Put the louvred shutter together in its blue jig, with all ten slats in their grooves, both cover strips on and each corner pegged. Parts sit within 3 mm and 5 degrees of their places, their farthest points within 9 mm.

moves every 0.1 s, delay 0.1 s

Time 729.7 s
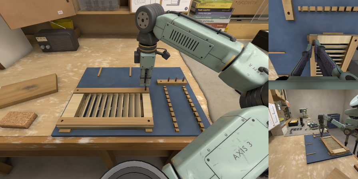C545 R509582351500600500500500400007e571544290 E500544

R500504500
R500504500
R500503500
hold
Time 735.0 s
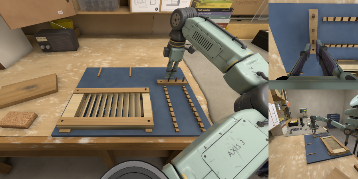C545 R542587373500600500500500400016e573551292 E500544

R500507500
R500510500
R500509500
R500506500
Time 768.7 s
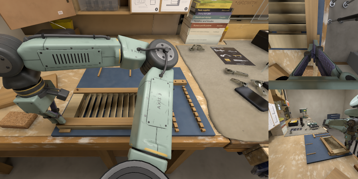C545 R429590308500600500500500400000e515545332 E500544

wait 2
R500501501
R500492501
R502477504500498499500e499490496
R506464507500494498540e499486494
R511466514500489496540
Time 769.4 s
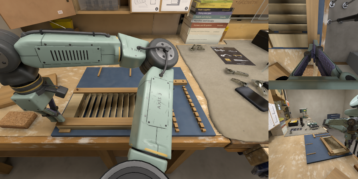C545 R430586309500600500501500400000e515544331 E500544

R515475520501485495540
R517482525501482494540
R518485525501481493540e503501500
R518486525502481493540e507489493
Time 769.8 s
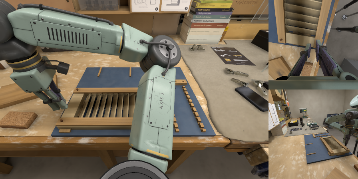C545 R435574316506600502520500402019e516542330 E500544

R518486524503481494540e510485490
R518486524503482494540e511485489
R517487525503482494539e512484488
R518487525504482495500e513482486
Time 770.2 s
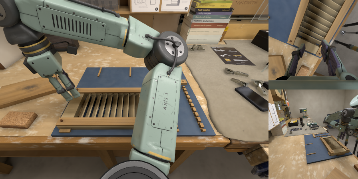C545 R443568326514599507546500411055e519538327 E500544

R517486524504481495500e514483486
R518486525504481495500e514486486
R517487525505482495500e513490488
R517487525505482496500e514495490
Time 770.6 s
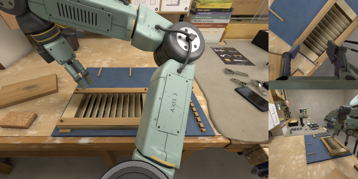C545 R450563337518597516568500426085e525531322 E500544

R516486524505482496500e513497492
R514489520504485497500e512500495
R511491516504488498500e510502497
R506495509503493499500
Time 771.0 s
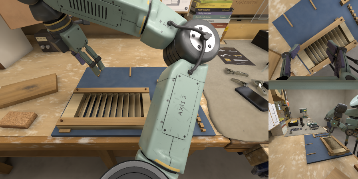C545 R457557346518595526583500445085e530530318 E500544

hold
hold
hold
hold
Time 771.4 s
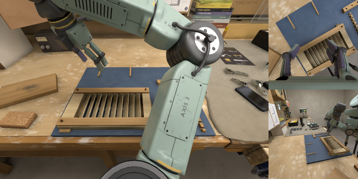C545 R458556348517594530587500450085e532530318 E500544

hold
hold
hold
hold
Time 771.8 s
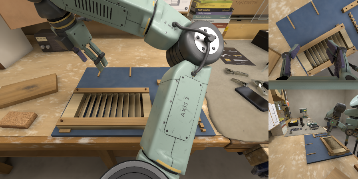C545 R458556348517594530587500450085e532530318 E500544

hold
hold
hold
hold
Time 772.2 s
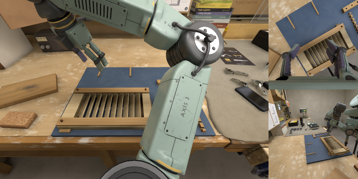C545 R458556348517594530587500450085e532530318 E500544

done
